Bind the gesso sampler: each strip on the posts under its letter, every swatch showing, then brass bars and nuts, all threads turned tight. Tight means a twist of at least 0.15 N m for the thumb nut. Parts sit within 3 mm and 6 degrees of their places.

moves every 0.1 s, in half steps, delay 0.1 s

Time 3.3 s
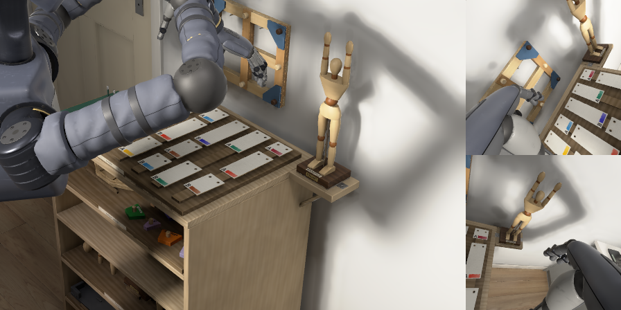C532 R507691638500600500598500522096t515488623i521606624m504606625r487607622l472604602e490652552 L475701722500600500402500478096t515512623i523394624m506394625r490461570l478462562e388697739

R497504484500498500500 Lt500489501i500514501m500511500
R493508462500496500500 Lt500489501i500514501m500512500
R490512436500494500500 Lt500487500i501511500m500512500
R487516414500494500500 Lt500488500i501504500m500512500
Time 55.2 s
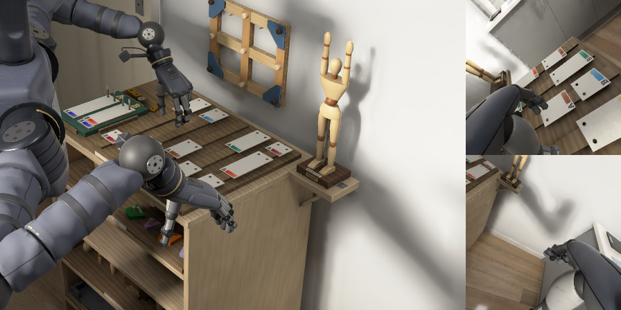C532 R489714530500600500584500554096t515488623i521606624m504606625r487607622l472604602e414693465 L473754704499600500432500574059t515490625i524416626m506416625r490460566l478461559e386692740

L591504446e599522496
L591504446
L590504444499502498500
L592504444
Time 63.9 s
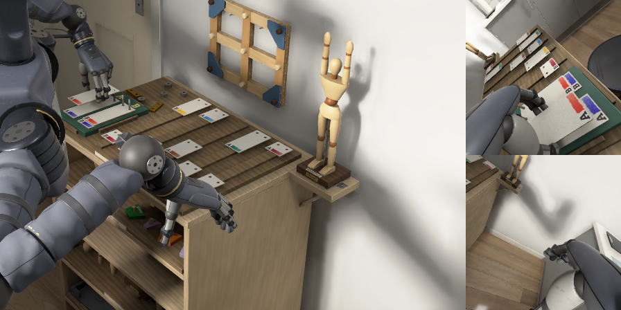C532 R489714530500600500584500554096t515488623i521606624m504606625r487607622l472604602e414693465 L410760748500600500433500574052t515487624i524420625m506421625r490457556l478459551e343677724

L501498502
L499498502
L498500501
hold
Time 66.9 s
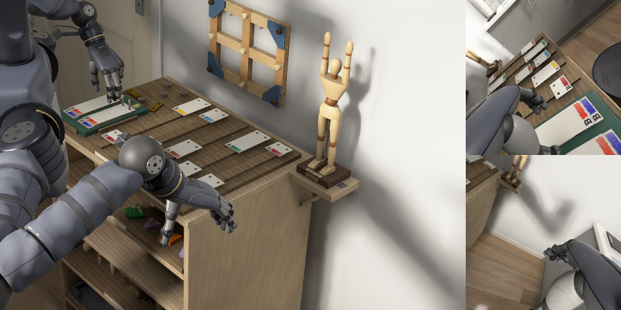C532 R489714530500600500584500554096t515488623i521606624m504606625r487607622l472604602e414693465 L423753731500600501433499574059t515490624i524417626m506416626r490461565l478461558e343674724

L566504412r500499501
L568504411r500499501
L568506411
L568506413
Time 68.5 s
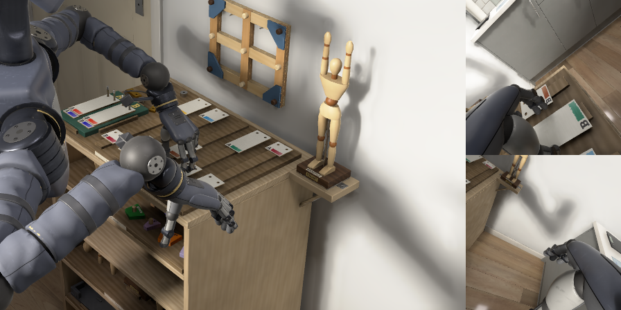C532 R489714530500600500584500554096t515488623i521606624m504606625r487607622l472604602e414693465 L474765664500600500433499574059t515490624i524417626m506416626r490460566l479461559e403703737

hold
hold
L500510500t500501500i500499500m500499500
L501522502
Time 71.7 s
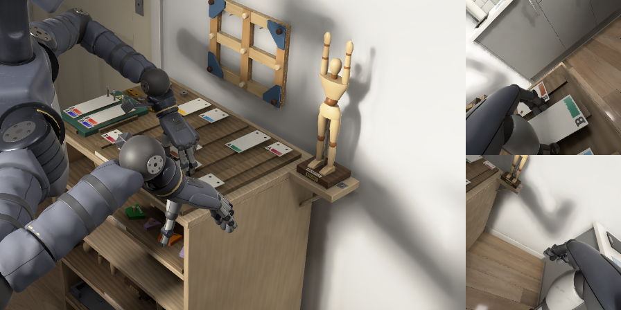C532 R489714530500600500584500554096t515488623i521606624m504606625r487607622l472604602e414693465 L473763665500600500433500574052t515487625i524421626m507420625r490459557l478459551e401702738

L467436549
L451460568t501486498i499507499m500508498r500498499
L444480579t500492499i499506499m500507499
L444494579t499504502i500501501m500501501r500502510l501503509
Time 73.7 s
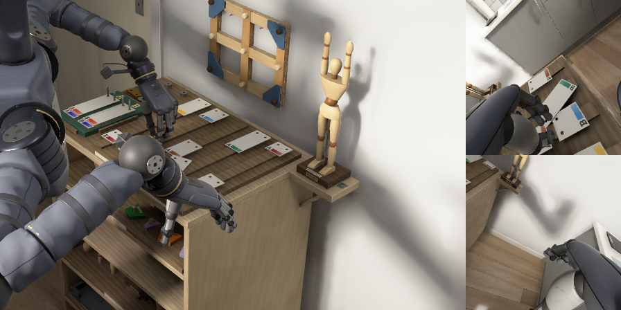C532 R489714530500600500584500554096t515488623i521606624m504606625r487607622l472604602e414693465 L461756680499600501425498566038t515480625i525425626m506429626r490460566l479461560e380690739

L522534419502466501500i499490499
L522536419502466501500
L521530431502470501500
L516520449502478499500
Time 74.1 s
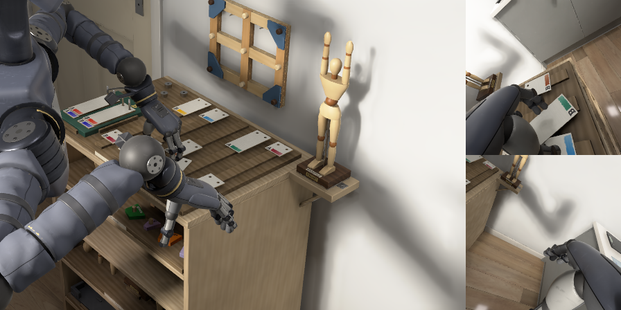C532 R489714530500600500584500554096t515488623i521606624m504606625r487607622l472604602e414693465 L465762665497600503413496549061t515491625i524416625m506416626r490460566l479461560e398704738

L510510470501486498500
L503504489
hold
hold
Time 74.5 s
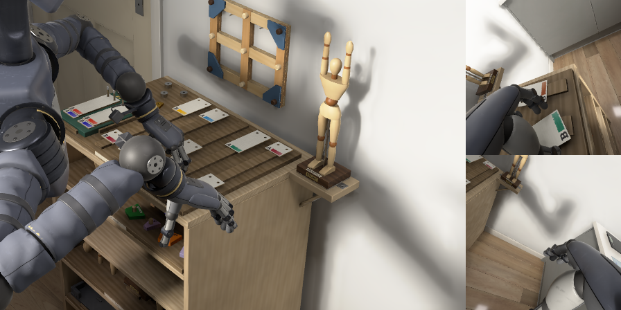C532 R489714530500600500584500554096t515488623i521606624m504606625r487607622l472604602e414693465 L467764659497600503409496541061t515491625i524416625m506415626r490460566l479461560e403708736

L500502500
L500510500
L500520500499502502500
L500524500
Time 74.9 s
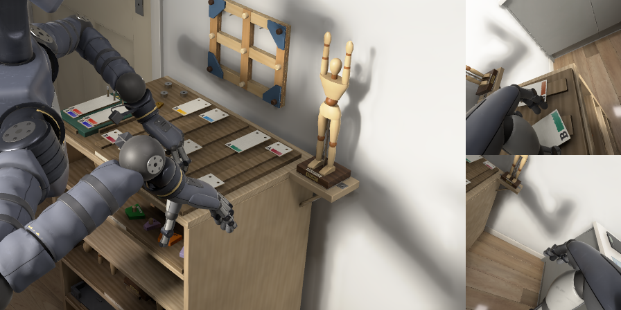C532 R489714530500600500584500554096t515488623i521606624m504606625r487607622l472604602e414693465 L467766659497600503409496541061t515491625i524416625m506415626r490460566l479461560e403709736

L501522502500500500500
L500516500
L500508500
L500504500
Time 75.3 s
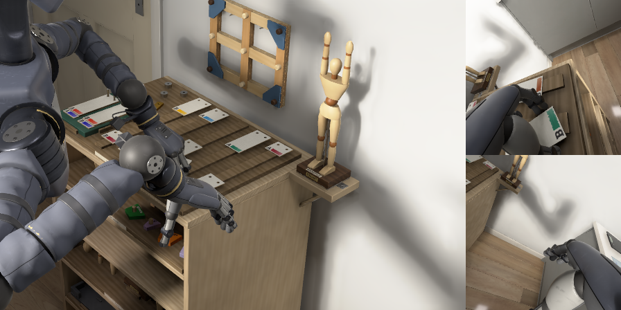C532 R489714530500600500584500554096t515488623i521606624m504606625r487607622l472604602e414693465 L467770659497600503409496542061t515491625i524416625m506416625r490460566l479461560e403710736

hold
hold
Lt500494500i500505500m500505500
hold
Lt500494500i500505500m500505500
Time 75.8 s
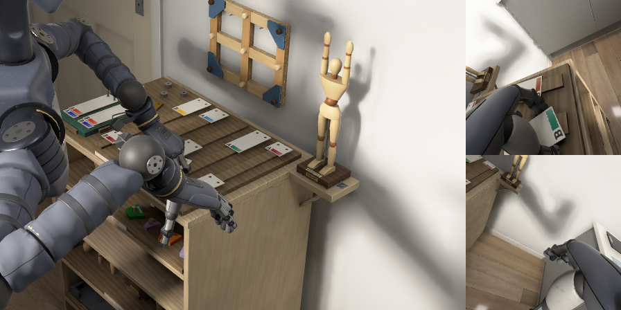C532 R489714530500600500584500554096t515488623i521606624m504606625r487607622l472604602e414693465 L467770659497600503409496542055t515488625i524418625m506418625r490460566l479461560e403710736

Lt500501500i500501500m500505500
Lt500497500i500502500m500502500
Lt500491499i499504500m500504499r500500498l500499498
Lt501485498i499506499m500505498r500500497l501500497
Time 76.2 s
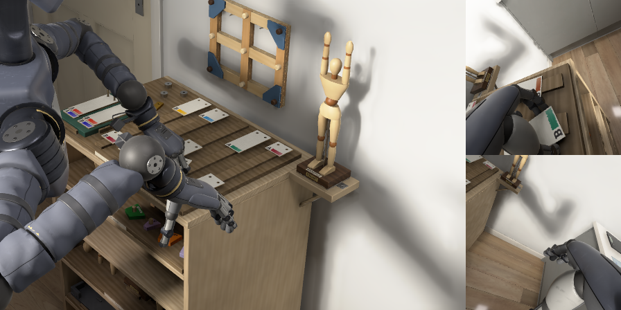C532 R489714530500600500584500554096t515488623i521606624m504606625r487607622l472604602e414693465 L467770659497600503409496542053t515487625i524419625m506420625r490460565l479461559e403710736

Lr500500497l501500497
Li500508500m500507499r500500497l501500497
Lt500488499m500508499r500500497
Lr500500497l500500498
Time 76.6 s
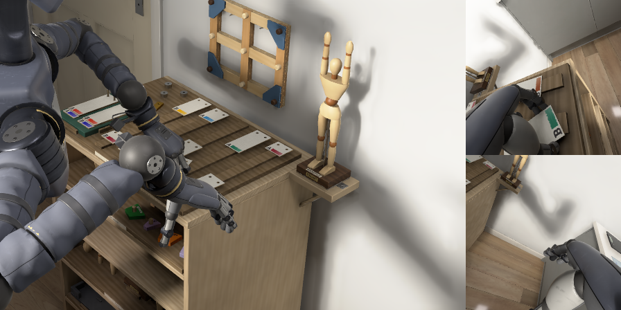C532 R489714530500600500584500554096t515488623i521606624m504606625r487607622l472604602e414693465 L467770659497600503409496542052t516486624i524419626m506419625r490460561l479461555e403710736

Li499508499r500500497l500500498
hold
L500498500m500507499r500499498l500499498
L500490500
L500478500
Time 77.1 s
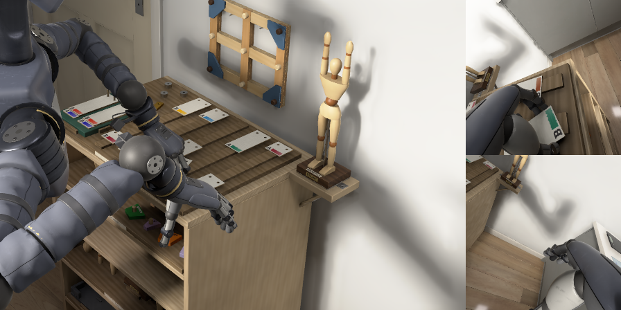C532 R489714530500600500584500554096t515488623i521606624m504606625r487607622l472604602e414693465 L467770659497600503409496542052t515487625i524420625m506420625r490460558l479460553e403710736

L500464500t501486498r499499498l500499499
L500448515500502500500
L497434540500504500500
L496440570500508500500r500498499l500499499
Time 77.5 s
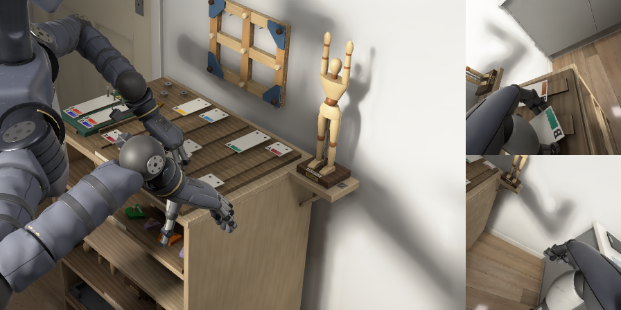C532 R489714529500600500584500554096t515488623i521606624m504606625r487607622l472604602e414693465 L467761662497600503410496543052t515486624i524420625m506420625r490459556l478459552e399703738

L492460594498510501500
L487480606498512499500
L482494608498514499500
L475500605499516498500
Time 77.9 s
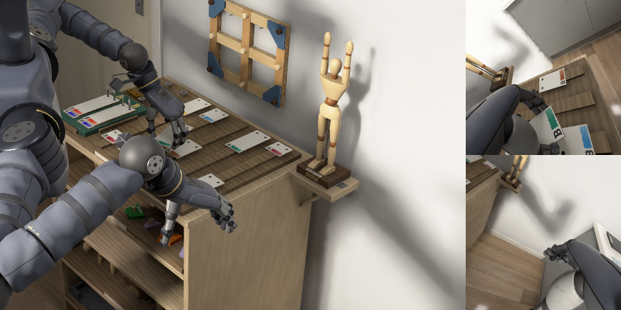C532 R489714530500600500584500554096t515488623i521606624m504606625r487607622l472604602e414693465 L465753682498600502413497550052t515486624i524420625m506420625r490457556l478458551e379690739

L467500599500518500500
L456500592498518501500
L448500584498518499500e438470481
L435502577499518498500
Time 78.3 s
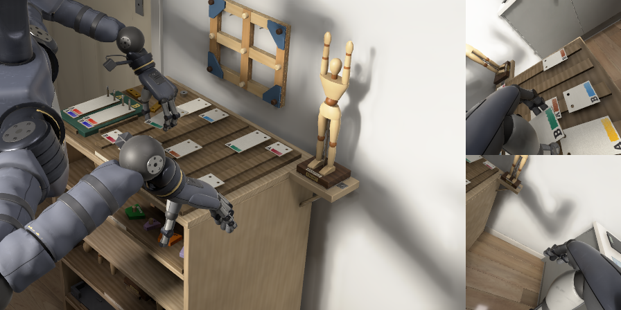C532 R489714530500600500584500554096t515488623i521606624m504606625r487607622l472604602e414693465 L457753703498600501420498560052t515486624i524420625m506420625r490457556l478458551e364681735

L425500570500518500500
L414502563498518501500
L407500559498516501500
L401502554500514500500
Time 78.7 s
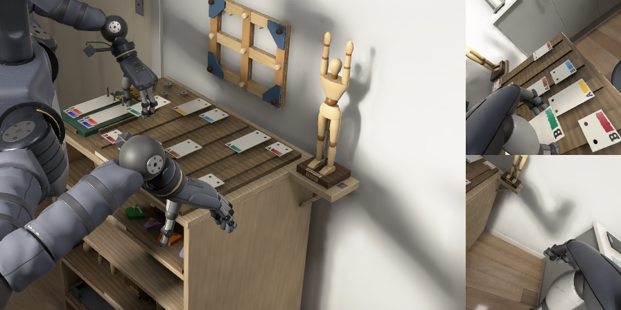C532 R489714530500600500584500554096t515488623i521606624m504606625r487607622l472604602e414693465 L440754719499600500428499570052t515486624i524420625m506420625r490457556l478458551e351675729

L398506549500512500500
L412512540500510500500
L439518526
L467518514
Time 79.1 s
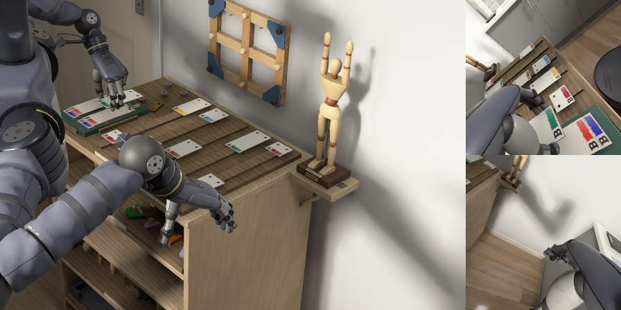C532 R488714530500600500584500554096t515488623i521606624m504606625r487607622l472604602e414693465 L419755728500600500434500575052t515486624i524420625m506420625r490457556l478458551e341672722

L487510506
hold
hold
hold
L502502501
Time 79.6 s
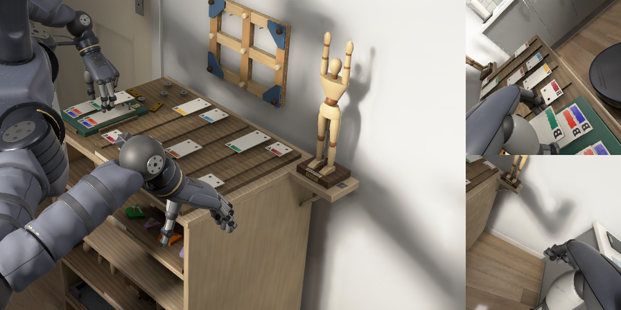C532 R489714530500600500584500554096t515488623i521606624m504606625r487607622l472604602e414693465 L417757730500600500434500575052t515486624i524420625m506420625r490457556l478458551e340672722

hold
L500504500
L499504498
L500504500
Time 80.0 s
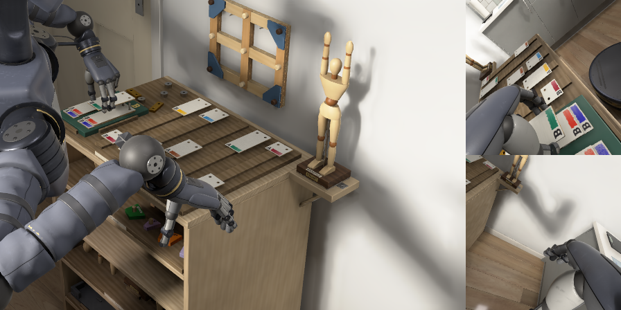C532 R489714530500600500584500554096t515488623i521606624m504606625r487607622l472604602e414693465 L417758730499600500434499575052t515486624i524420625m506420625r490457556l478458551e341673722

L500504500
hold
L500502500
hold
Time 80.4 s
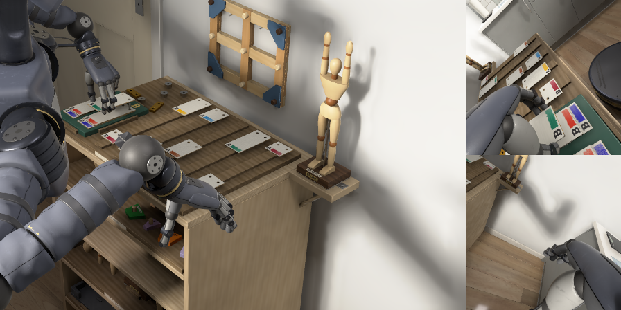C532 R489714530500600500584500554096t515488623i521606624m504606625r487607622l472604602e414693465 L417759730499600500434499575052t515486624i524420625m506420625r490457556l478458551e341673722

hold
hold
L500508500
L500518500
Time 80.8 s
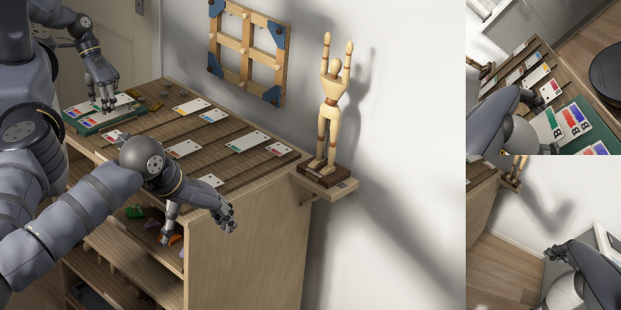C532 R489714530500600500584500554096t515488623i521606624m504606625r487607622l472604602e414693465 L417759730500600500434499575052t515486624i524420625m506420625r490457556l478458551e341673722

L500524500
L500524500
L500522500
L500520500
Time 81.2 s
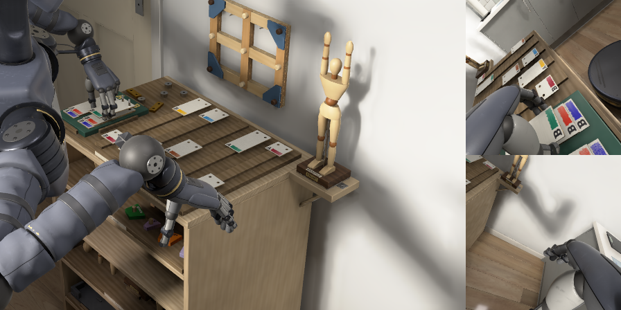C532 R489714530500600500584500554096t515488623i521606624m504606625r487607622l472604602e414693465 L417765730500600500434500575052t515486624i524420625m506420625r490457556l478458551e343674724

L499512498
L500504500
hold
hold
L500498500t501490499i500505500m499505499
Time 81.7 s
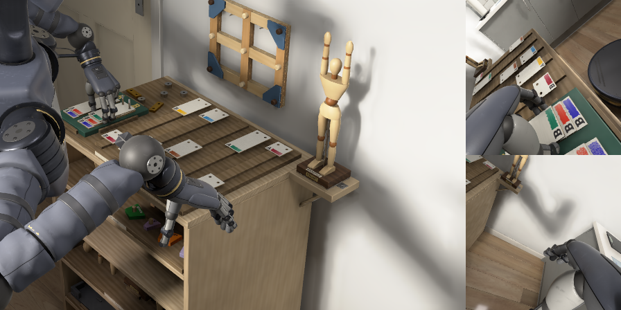C532 R489714530500600500584500554096t515488623i521606624m504606625r487607622l472604602e414693465 L417766730500600500434500575052t515487624i524420625m506420625r490457556l478458551e344675724

Lt500497500i500502500m500502500
L500498500t500501500i500499500m500499500
Lt500502500i500498500m500498500
Lt500503500i500497500m500497500
Lt500502500
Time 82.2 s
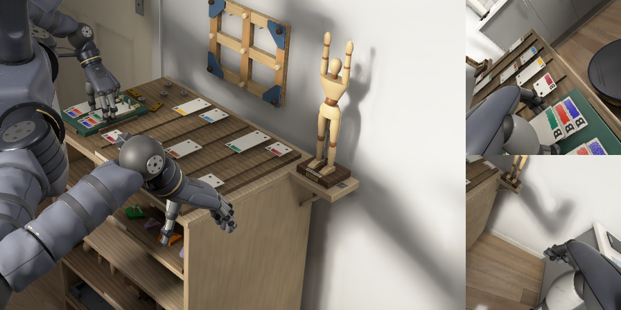C532 R489714530500600500584500554096t515488623i521606624m504606625r487607622l472604602e414693465 L417766730500600500434499575057t515489624i524418625m506418626r490457556l478458551e344675724

L500496500m500498500r500501502l500501501
L500478500r500502504l500502504
L502456499r500501503l501503504
L525442493r500501506l501501505
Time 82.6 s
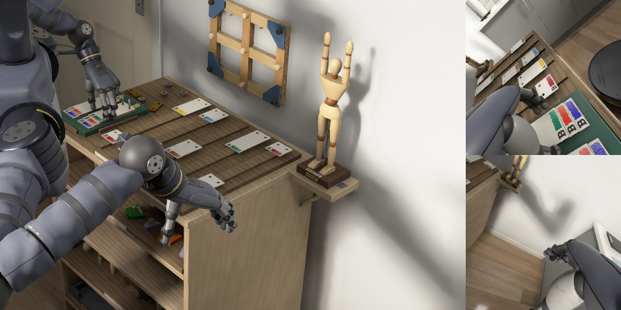C532 R489714530500600500584500554096t515488623i521606624m504606625r487607622l472604602e414693465 L417761730500600500434500575059t515490624i524417625m506416626r490459559l478460554e342674723

L552440487
L582460482l500500503
L600486479r500500502
L610502476r500500502l500500502
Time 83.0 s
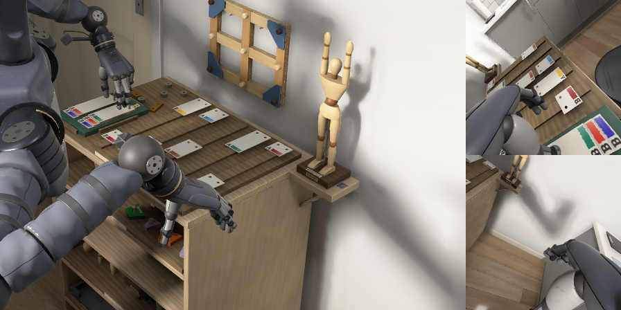C532 R489714529500600500584500554096t515488623i521606624m504606625r487607622l472604602e414693465 L433752726499600500434499575059t515490624i524417625m506416626r490459564l478461558e350675728

L610504476
L608504477
L608504477499498498500r500501501
L609506474
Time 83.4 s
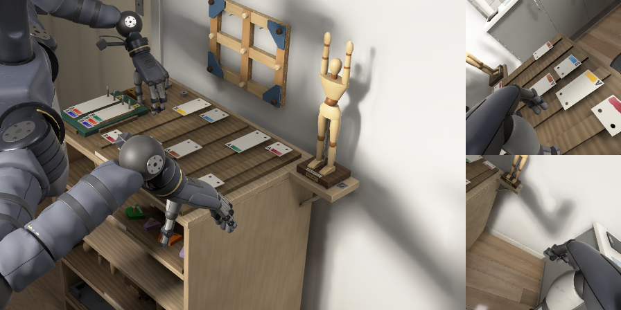C532 R489714530500600500584500554096t515488623i521606624m504606625r487607622l472604602e414693465 L457753721499600500434500575059t515490624i524417625m506416626r490460566l478461559e368684737

L607506475
L608504477
L608504477
L607504475e599530498
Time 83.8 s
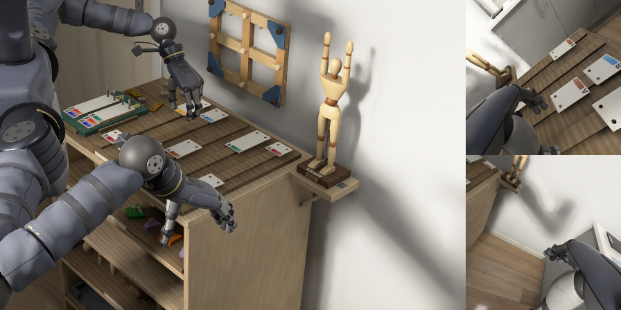C532 R489714530500600500584500554096t515488623i521606624m504606625r487607622l472604602e414693465 L481755715499600499434500575059t515490624i524416625m506416626r490460566l478461559e390694740

L607506475
L608504477502498499500
L607508475
L603516476
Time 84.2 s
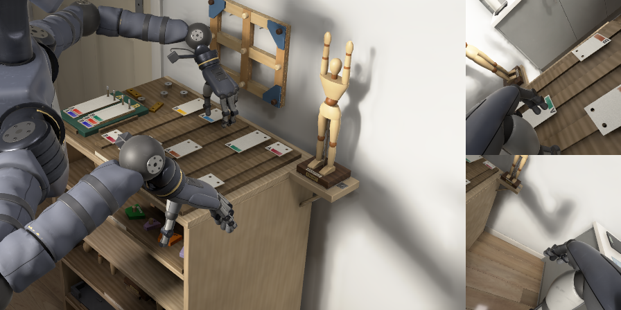C532 R489714530500600500584500554096t515488623i521606624m504606625r487607622l472604602e414693465 L505756710499600500433499574059t515490624i524416625m506416626r490460566l478461559e413700736

L596528478
L569538486e565518466
L536544494e537514479
L512530499
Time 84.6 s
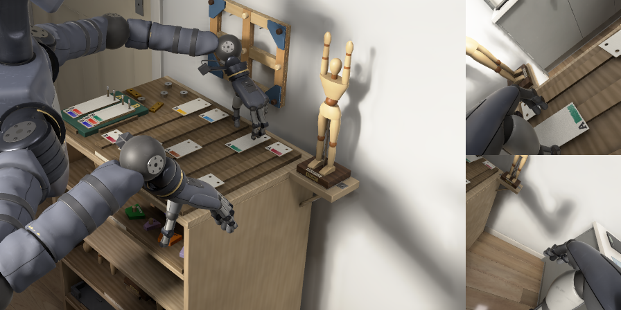C532 R489714530500600500584500554096t515488623i521606624m504606625r487607622l472604602e414693465 L520765706499600500433499574059t515490624i524416625m506416626r490460566l478461559e429704728

hold
hold
hold
L501512504t500501500i500499500m500499500
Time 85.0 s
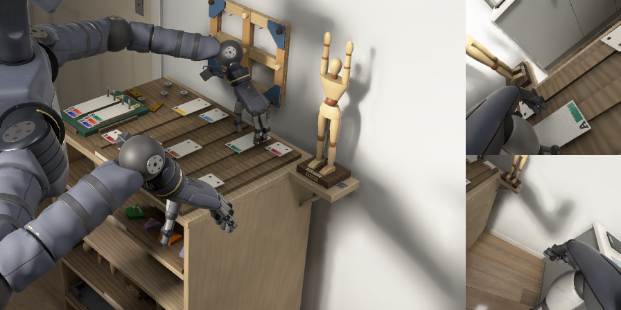C532 R489714530500600500584500554096t515488623i521606624m504606625r487607622l472604602e414693465 L520765706499600500433500574059t515490624i524416625m506416626r490460566l478461559e429705728

L502522506
L501524504
L501518502
L500514500
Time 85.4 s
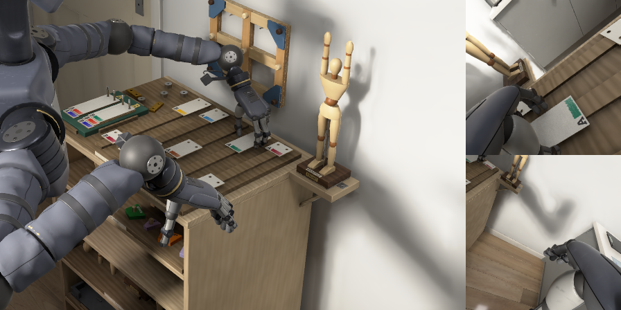C532 R489714530500600500584500554096t515488623i521606624m504606625r487607622l472604602e414693465 L521770707499600500433500574061t515491624i524416625m506415625r490460566l478461559e430707727

L499508498
L500504500
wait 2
Lt500496500i500504500m500504500
L500502500500500500500t500495500i500505500m500505500
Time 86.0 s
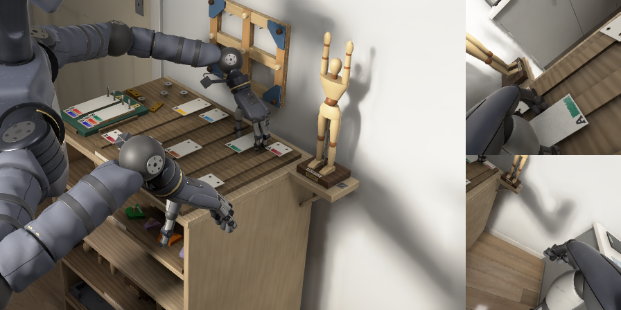C532 R489714530500600500584500554096t515488623i521606624m504606625r487607622l472604602e414693465 L521771707500600500433500574061t515491624i524416625m506415625r490460566l478461559e430707727

Lt500495500i500505500
L498502501t500501500i500501500m500505500
Lt500501500m500505500
Lm500505500
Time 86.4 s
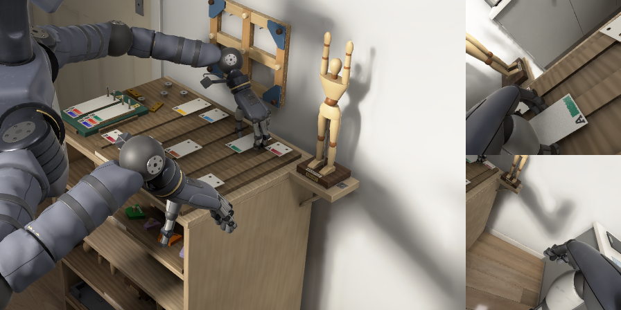C532 R489714529500600500584500554096t515488623i521606624m504606625r487607622l472604602e414693465 L521770706500600500433500574055t515489624i524419626m506419626r490460566l478461559e430708727

Lm500505500
Lm500502500
Lt500495500i500502500m500502499
Lt500489499i499505499m500505498r500500497l501500498
Lt501486498i499507499m500507498
